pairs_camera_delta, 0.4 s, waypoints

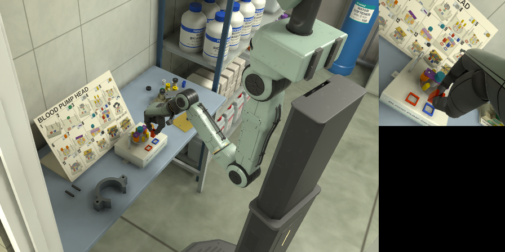R -153 16 1591, -13 71 70, -85 -44 29, 0, tips 20 43 148, 21 70 150, 8 54 76, -13 51 67. Base. Camera 1257, 10 -73 -68

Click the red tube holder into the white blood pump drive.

position x=-21 y=+44 z=+3 rotation rx=-0.4 ry=-0.3 rz=+0.3 grip=-1 thumb thumb_x=+2 thumb_y=+14 thumb_z=-5 index index_x=+3 index_y=-14 index_z=-5 middle middle_x=+0 middle_y=+0 middle_z=+1 ring ring_x=+0 ring_y=+0 ring_z=+0 | base forward=+0 left=+0 turn_left=+0.0
